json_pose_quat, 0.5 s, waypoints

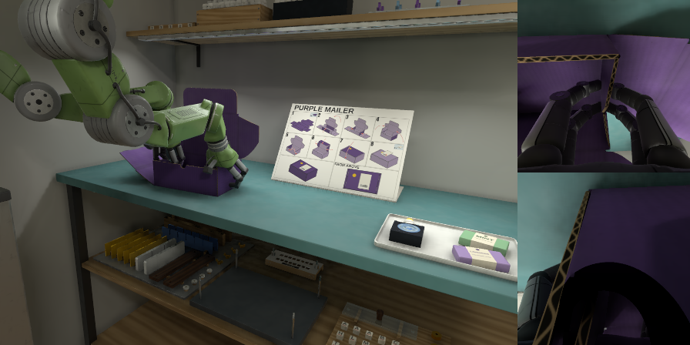R 533 -157 18, 47 5 -88, -10 99 0, 20, tips 18 -17 128, 18 18 128, -18 15 127, -18 -16 127. L 492 59 41, 25 9 -96, -7 99 7, 0, tips 19 5 146, 18 -10 145, -18 -6 144, -18 8 144. Base. Camera -309 -733 320, 84 47 -25, 50 -87 3
{"right": {"position": [0.533, -0.157, 0.018], "rotation": [0.243, -0.051, 0.969, 0.011], "gripper": 0.020, "thumb": [0.018, -0.017, 0.128], "index": [0.018, 0.018, 0.128], "middle": [-0.018, 0.015, 0.127], "ring": [-0.018, -0.016, 0.127]}, "left": {"position": [0.492, 0.059, 0.041], "rotation": [0.127, -0.031, 0.991, 0.040], "gripper": 0.000, "thumb": [0.019, 0.005, 0.146], "index": [0.018, -0.010, 0.145], "middle": [-0.018, -0.006, 0.144], "ring": [-0.018, 0.008, 0.144]}, "base": [0.000, 0.000, 0.000]}

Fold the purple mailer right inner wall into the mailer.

{"right": {"position": [0.530, -0.159, -0.002], "rotation": [0.243, -0.053, 0.968, 0.014], "gripper": 0.028, "thumb": [0.018, -0.021, 0.131], "index": [0.018, 0.023, 0.132], "middle": [-0.018, 0.022, 0.131], "ring": [-0.018, -0.022, 0.131]}, "left": {"position": [0.491, 0.059, 0.039], "rotation": [0.125, -0.031, 0.991, 0.041], "thumb": [0.020, -0.005, 0.141], "index": [0.018, 0.001, 0.141], "middle": [-0.018, 0.010, 0.135], "ring": [-0.018, -0.008, 0.135]}}
